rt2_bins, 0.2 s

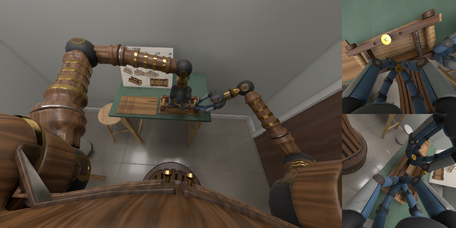R 572 -119 91, -5 76 -64, 100 7 0, 7, tips 0 -14 178, 11 -1 178, 2 13 179, -6 0 172. L 563 4 99, -1 0 -100, 47 -88 0, 23, tips 0 22 179, 22 0 179, 1 -21 179, -21 0 179. Base. Camera 104 7 722, 52 6 -85, 12 -99 0

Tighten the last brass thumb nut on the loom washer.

0 128 128 128 128 128 128 255 128 128 128 128 128 128 128 128 128 128 128 128 129 128 127 128 128 175 216 128 131 129 131 128 129 127 125 129 125 128 129 128 128 128
